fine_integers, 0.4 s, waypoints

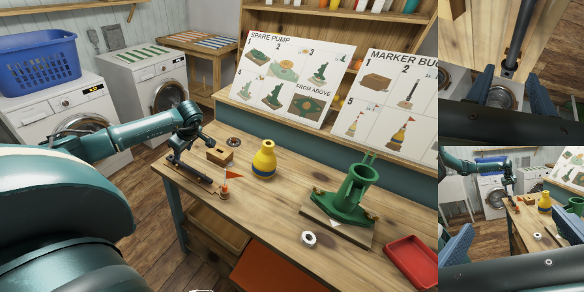R 287 -269 315, 26 96 -7, 96 -24 16, 110. L 465 476 114, 10 37 -93, -99 1 -10, 46. Base. Head 36 40. Camera 98 50 601, 62 45 -64, 59 -81 0
28702,-26919,31495,-13929,-12592,-14653,11000,46492,47609,11419,-19835,19654,2718,4637,0,0,0,6276,6981

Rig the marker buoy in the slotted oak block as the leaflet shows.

28689,-26921,31498,-13926,-12591,-14655,11000,46715,48300,10741,-19275,19317,3318,4636,-24,28,3,6271,6981
